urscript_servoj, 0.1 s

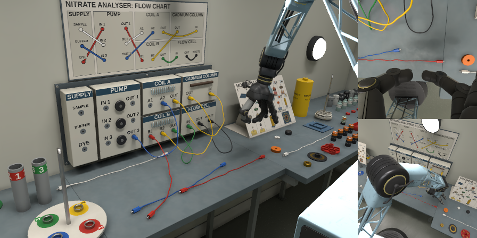R joints 24 36 -13 104 27 42 46, 641 -335 187, 12 12 -99, -18 -97 -14, 16, tips 0 -21 158, 30 125 157, 0 19 160, -30 125 157. Torso joints 521. Base. Camera 13 701 652, 67 -65 -37, -68 -73 3
servoj([0.4140, 0.6356, -0.2349, 1.8069, 0.4627, 0.7351, 0.8045])
rq_move(227)
set_thumb([0.000, -0.021, 0.158])
set_index([0.030, 0.125, 0.157])
set_middle([0.000, 0.019, 0.160])
set_ring([-0.030, 0.125, 0.157])
set_torso([0.521])
set_base([0.000, 0.000, 0.0000])

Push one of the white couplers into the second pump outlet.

servoj([0.4013, 0.6917, -0.3212, 1.7724, 0.5298, 0.7803, 1.0554])
rq_move(226)
